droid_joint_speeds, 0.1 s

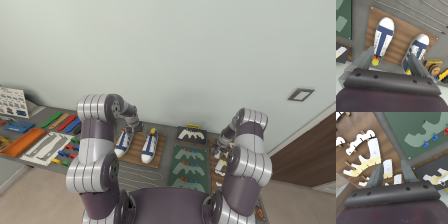R joints 24 45 22 93 1 19 8, 422 -346 99, 0 1 -100, 53 85 0, 50. L joints 4 24 18 99 0 38 -4, 455 214 251, 0 0 -100, 0 100 0, 94. Torso joints 812. Base. Camera 26 1 885, 72 2 -69, 2 -100 0

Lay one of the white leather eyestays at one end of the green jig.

[0.14, 0.65, -0.17, -0.69, -0.10, 0.27, 0.31, 0.47, 0.00, 0.00, 0.00, 0.00, 0.00, 0.00, -0.01, 0.00, 0.000, 0.000, 0.000, 0.00]
